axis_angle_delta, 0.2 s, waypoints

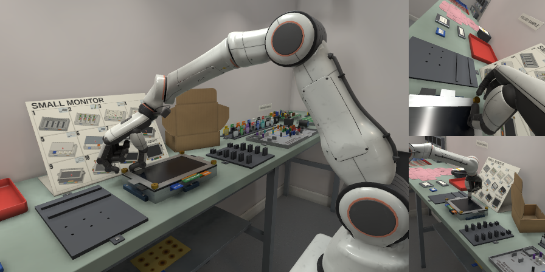R 685 186 41, 3 3 -100, 49 87 4, 12, tips 24 43 154, 25 91 157, 9 62 105, -14 57 94, -30 56 85. Base. Camera 11 531 339, 66 -71 -25, -73 -68 -2

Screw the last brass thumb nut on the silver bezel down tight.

position: 0.1 0.1 0.0; rotation: 0.03 0.02 1.00 20.5; gripper: 1.2; thumb: 0.0 0.0 0.1; index: 0.0 0.0 0.0; middle: 0.0 0.0 0.0; little: 0.0 0.0 0.0
base: 0.0 0.0 0.0
